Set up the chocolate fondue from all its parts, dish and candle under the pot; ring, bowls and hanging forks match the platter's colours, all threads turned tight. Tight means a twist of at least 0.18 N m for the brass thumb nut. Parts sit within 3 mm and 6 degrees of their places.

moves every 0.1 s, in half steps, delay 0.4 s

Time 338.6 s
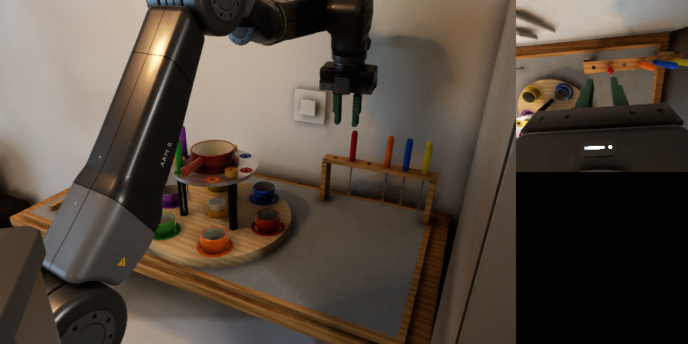C525 R557575470507599515589500455029e486508395

hold
hold
hold
R497496497
hold
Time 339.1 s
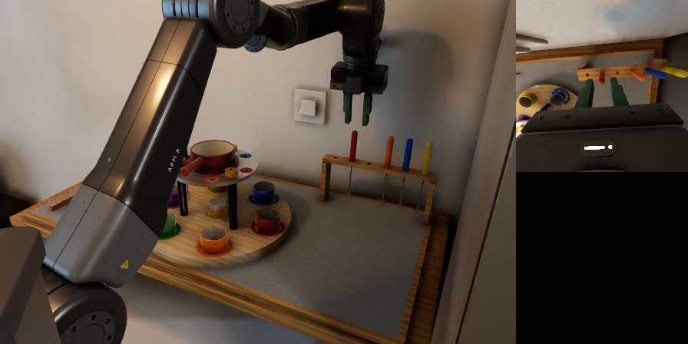C525 R559575471508598516589500455029e488510397

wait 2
R499514496
R498534494
R496552495
R497560497
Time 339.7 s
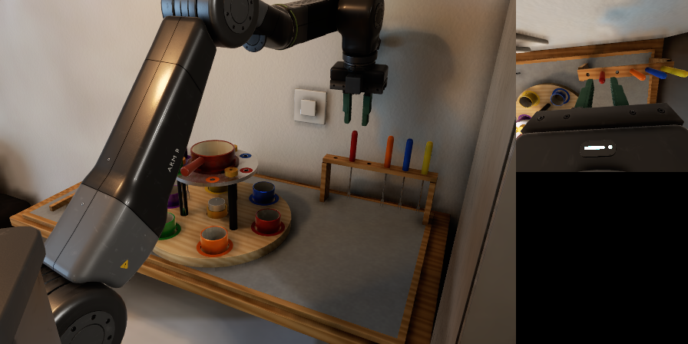C525 R559575471508598516589500455029e488509397

R499554498
R499540498
R499518496500500500500
R497502497
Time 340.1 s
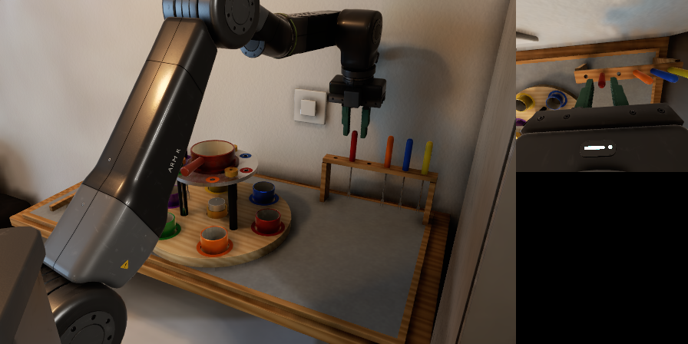C525 R559586470508598516589500454029e489510397

hold
hold
R499498498500500500479
hold
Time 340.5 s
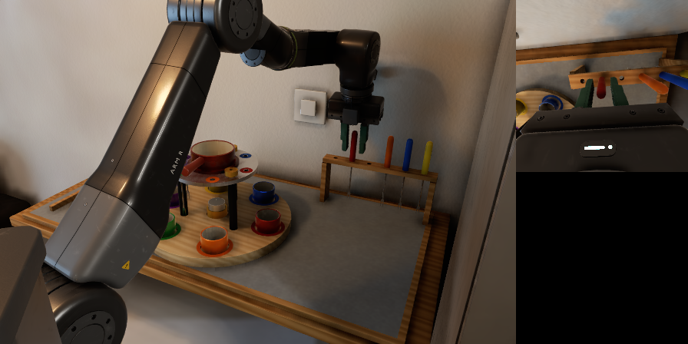C525 R559591470508598516589500455029e489511398

hold
hold
hold
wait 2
R499498498500500500504
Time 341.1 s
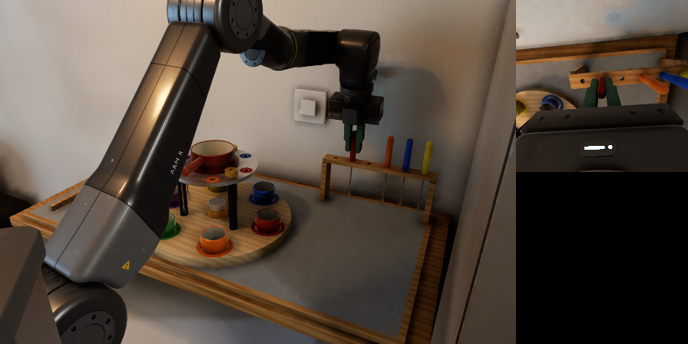C525 R559592470508598515589500455013e489512398

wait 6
R497480497
R497460497
R499430496
R499408498
R499398496
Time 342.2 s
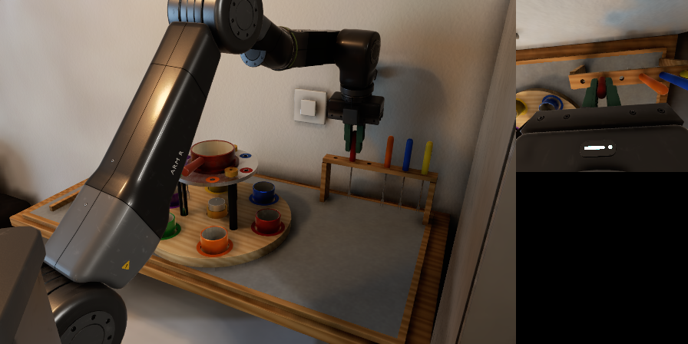C525 R559591470508599515589500455013e489512399

R496402495
R484422491
R467448483
R439468470
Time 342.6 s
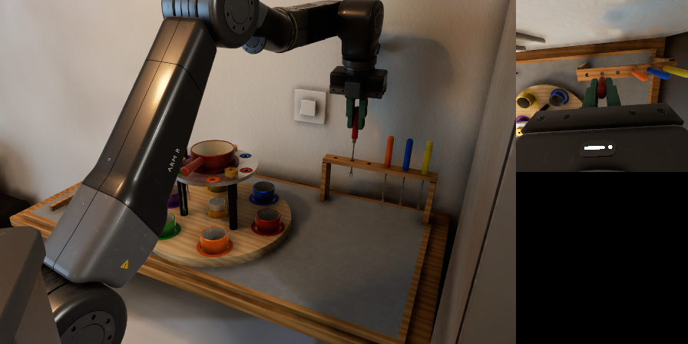C525 R559575470508598515589500455013e488510397

R416482460
R404484454
R402486453
R402486453
